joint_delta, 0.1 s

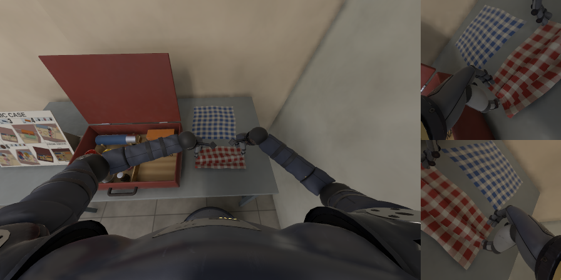R joints 18 34 -41 100 25 -70 31, 474 -186 48, -21 -4 -98, 96 18 -22, 40, tips 15 18 124, 24 73 125, 7 73 125, -10 40 66, -21 39 59. L joints 45 26 -81 95 28 -69 61, 465 45 48, -22 5 -98, -95 22 22, 38, tips 15 -20 125, 24 -74 125, 6 -74 125, -10 -40 66, -21 -39 60. Torso joints 830. Base. Head -3 58. Camera 119 -4 727, 53 -3 -85, -5 -100 0

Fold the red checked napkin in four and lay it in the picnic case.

R479504505504466554509492t500503500i500497500m500497500r500500500l500500499 L487507500503446530522494t500496500i500503500m500503500r500500500l500500500 B500500500 E500499
